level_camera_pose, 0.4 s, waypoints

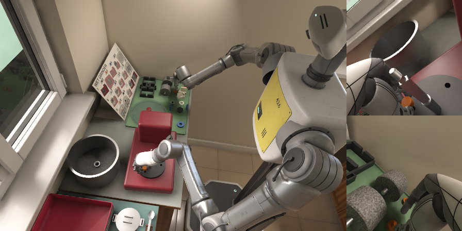R 101 1043 1158, 0 100 -1, -8 1 100, 10, tips 15 32 134, 17 70 136, 7 47 80, -11 43 71. L -56 987 513, 0 100 -1, 100 0 -6, 14, tips 16 -35 134, 25 -65 136, 7 -64 134, -11 -60 131. Base. Camera 1101, 6 76 65, 100 -8 0
R525761539500600499492501600010t500500500i500500500m500500500r500500500 L486747378500600499600500494014t500500500i500500500m500500500r500500500 B500500500

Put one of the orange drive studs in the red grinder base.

R525762540500600501492499600011 L486748378501600500600499494000t499492498i499506498m500502499
